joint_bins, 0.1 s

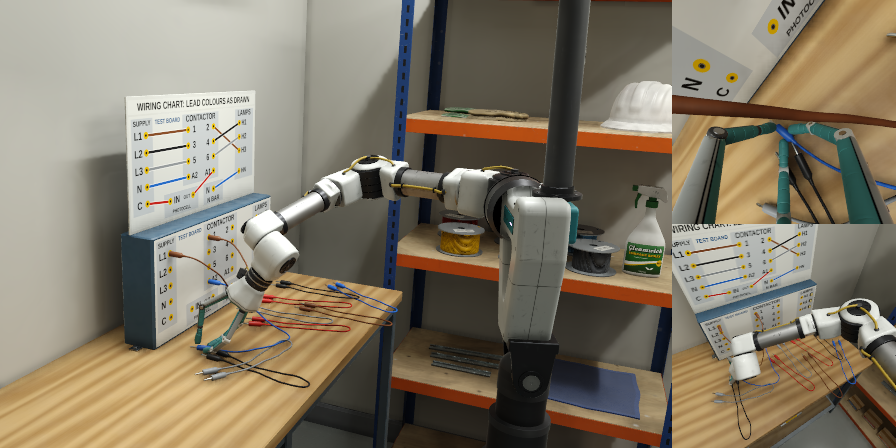R joints 92 39 -108 90 -124 55 69, 704 -158 864, 57 -2 -82, -82 3 -57, 19, tips 0 -20 199, 12 7 197, -12 7 197. Torso joints 365. Base. Camera 269 1229 1525, 10 -97 -24, -99 -11 5

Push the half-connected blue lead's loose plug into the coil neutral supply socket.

128 128 128 128 128 128 128 17 128 128 128 128 128 128 128 128 128 128 128 128 128
